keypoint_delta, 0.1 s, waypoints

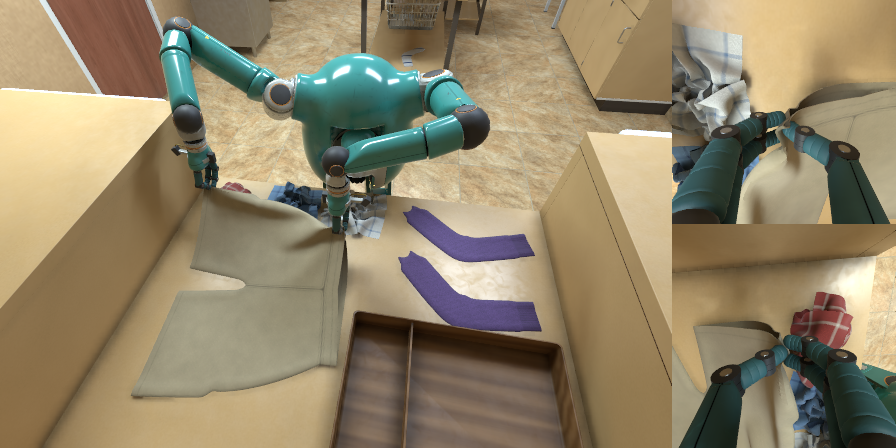R -428 730 783, -10 99 0, 21 2 98, 0, tips 0 -5 142, 12 7 145, -12 6 145. L -25 764 622, -1 100 -4, -21 -4 -98, 0, tips 0 7 142, 12 -6 144, -12 -7 145. Base. Camera 878, -4 77 64, 100 5 0

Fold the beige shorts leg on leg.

R500450499504501505504500505t500516491i500486493m500486494 L503466505500500508501499508t500485492i500512494m500513494 B500500500
